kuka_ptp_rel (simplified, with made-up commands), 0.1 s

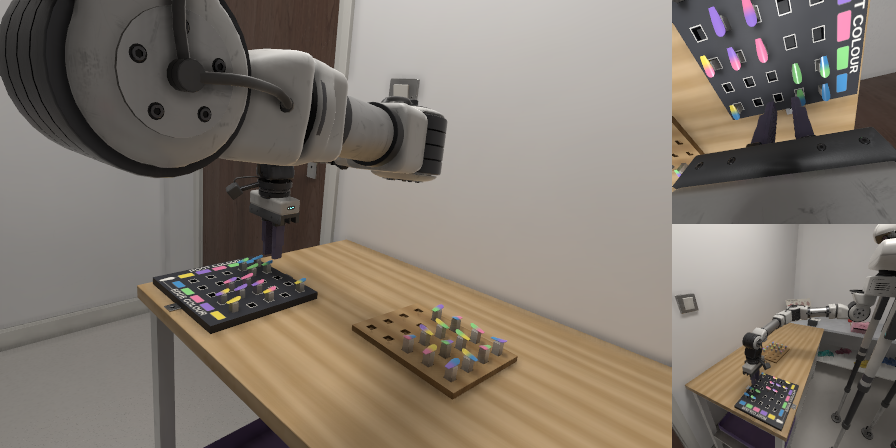R joints -8 83 -95 81 -97 84 -93, 628 441 74, 1 0 -100, -5 100 0, 22. Torso joints 689. Base. Camera 163 -272 382, 64 72 -27, 76 -64 9

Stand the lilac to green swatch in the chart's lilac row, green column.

PTP_REL {A1 3.61, A2 -0.18, A3 0.07, A4 2.06, A5 -0.42, A6 0.28, A7 -1.54}
SET_torso({t1 -1.3})
